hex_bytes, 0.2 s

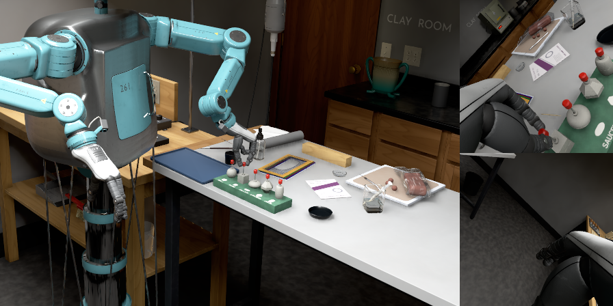R -246 607 1254, 0 100 1, 70 0 -71, 96, tips 15 -12 123, 21 106 124, 4 106 125. L 76 733 1873, 1 100 -2, -92 0 -40, 1, tips 15 -35 125, 16 -59 126, 6 -43 72. Base. Camera 829, 1 35 94, 100 -4 0

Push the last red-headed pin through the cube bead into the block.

8008008008008008000008008008008008008008008008007FF8078388107EF800FFF800800800800800800800800800800800800
